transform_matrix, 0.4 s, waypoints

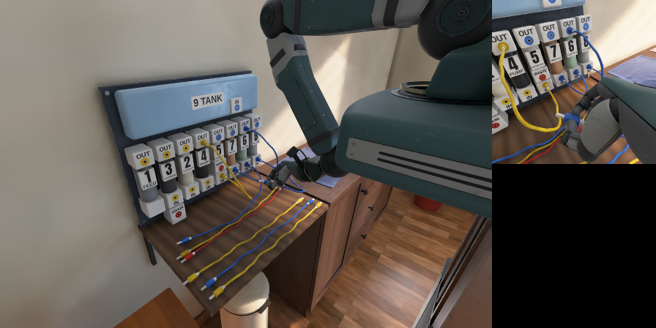R 404 14 173, 54 51 -67, 64 -76 -6, 2, tips 18 35 107, 18 58 109, 7 45 63. Camera 13 476 550, 64 -62 -45, -70 -71 -2
matrix: 0.544 0.643 0.539 0.404 0.399 -0.763 0.508 0.014 0.738 -0.062 -0.672 0.173; gripper: 0.002; thumb: 0.018 0.035 0.107; index: 0.018 0.058 0.109; middle: 0.007 0.045 0.063

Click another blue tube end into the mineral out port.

matrix: 0.797 0.369 0.479 0.502 0.044 -0.826 0.562 -0.003 0.603 -0.427 -0.674 0.240; gripper: 0.000; thumb: 0.022 0.064 0.084; index: 0.025 0.029 0.085
